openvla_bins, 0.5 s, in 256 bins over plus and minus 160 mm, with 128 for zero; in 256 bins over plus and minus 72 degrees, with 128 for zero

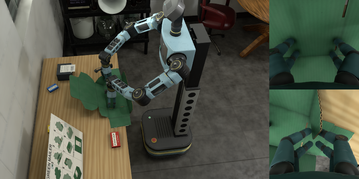R -214 -91 2087, -2 64 77, -49 -68 55, 8, tips 19 -13 130, 19 11 129, -19 11 130, -19 -11 130. L -174 83 2001, -10 65 76, 13 76 -63, 91, tips 18 53 130, 19 -53 130, -19 -47 131, -19 48 131. Base. Camera 2395, 1 -64 -77

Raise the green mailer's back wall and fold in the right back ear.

128 129 128 128 129 129 28 128 121 131 128 139 133 128 132 133 128 124 133 128 128 128 128 128 128 172 128 128 128 128 128 128 128 128 128 128 128 128 128 128 128
